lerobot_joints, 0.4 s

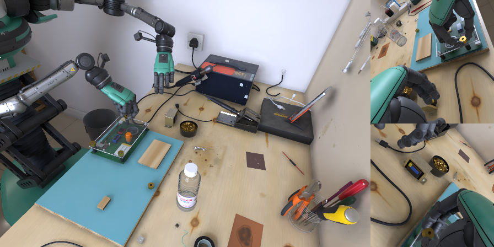R joints 51 5 -57 94 13 -84 43, 511 96 65, 0 -1 -100, 95 31 0, 10, tips 14 33 124, 24 56 125, 6 59 125, -10 42 57, -21 42 52. L joints 81 62 -78 86 109 -59 -49, 555 261 105, 0 0 -100, -43 90 0, 28, tips 15 -25 125, 24 -68 125, 6 -69 126, -10 -40 66, -21 -39 60. Torso joints 218. Base. Camera 926 -399 558, -27 72 -64, 91 41 7
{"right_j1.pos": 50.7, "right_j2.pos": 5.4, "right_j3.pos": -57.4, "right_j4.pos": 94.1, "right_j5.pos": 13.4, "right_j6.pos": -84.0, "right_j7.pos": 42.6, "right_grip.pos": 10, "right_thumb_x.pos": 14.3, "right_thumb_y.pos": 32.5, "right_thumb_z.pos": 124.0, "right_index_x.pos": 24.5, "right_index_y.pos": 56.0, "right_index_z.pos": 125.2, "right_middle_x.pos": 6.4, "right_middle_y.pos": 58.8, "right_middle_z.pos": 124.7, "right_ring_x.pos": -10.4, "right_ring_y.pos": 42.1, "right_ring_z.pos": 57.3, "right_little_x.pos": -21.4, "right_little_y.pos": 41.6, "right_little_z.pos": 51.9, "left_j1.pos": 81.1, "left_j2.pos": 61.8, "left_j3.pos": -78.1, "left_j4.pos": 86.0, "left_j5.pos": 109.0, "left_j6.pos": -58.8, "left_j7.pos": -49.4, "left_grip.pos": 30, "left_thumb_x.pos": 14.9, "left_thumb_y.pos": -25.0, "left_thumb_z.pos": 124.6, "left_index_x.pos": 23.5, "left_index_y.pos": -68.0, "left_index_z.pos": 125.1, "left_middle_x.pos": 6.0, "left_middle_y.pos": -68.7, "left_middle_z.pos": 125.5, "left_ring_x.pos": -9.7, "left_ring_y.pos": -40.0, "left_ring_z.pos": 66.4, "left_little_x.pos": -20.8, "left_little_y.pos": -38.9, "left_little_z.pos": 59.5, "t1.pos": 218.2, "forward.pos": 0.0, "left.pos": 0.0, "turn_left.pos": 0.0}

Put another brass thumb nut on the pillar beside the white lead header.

{"right_j1.pos": 50.7, "right_j2.pos": 5.5, "right_j3.pos": -57.4, "right_j4.pos": 94.0, "right_j5.pos": 13.4, "right_j6.pos": -84.0, "right_j7.pos": 42.6, "right_grip.pos": 17, "right_thumb_x.pos": 14.3, "right_thumb_y.pos": 29.8, "right_thumb_z.pos": 124.3, "right_index_x.pos": 24.7, "right_index_y.pos": 58.5, "right_index_z.pos": 125.4, "right_middle_x.pos": 6.4, "right_middle_y.pos": 62.7, "right_middle_z.pos": 124.8, "right_ring_x.pos": -10.7, "right_ring_y.pos": 42.3, "right_ring_z.pos": 57.9, "right_little_x.pos": -21.0, "right_little_y.pos": 41.7, "right_little_z.pos": 51.8, "left_j1.pos": 81.1, "left_j2.pos": 61.8, "left_j3.pos": -78.1, "left_j4.pos": 86.0, "left_j5.pos": 108.9, "left_j6.pos": -58.8, "left_j7.pos": -49.4, "left_grip.pos": 30, "left_thumb_x.pos": 15.1, "left_thumb_y.pos": -25.5, "left_thumb_z.pos": 124.9, "left_index_x.pos": 23.3, "left_index_y.pos": -68.1, "left_index_z.pos": 125.9, "left_middle_x.pos": 6.0, "left_middle_y.pos": -68.8, "left_middle_z.pos": 125.6, "left_ring_x.pos": -9.8, "left_ring_y.pos": -40.0, "left_ring_z.pos": 66.6, "left_little_x.pos": -20.5, "left_little_y.pos": -38.9, "left_little_z.pos": 59.5, "t1.pos": 218.1, "forward.pos": 0.0, "left.pos": 0.0, "turn_left.pos": 0.0}
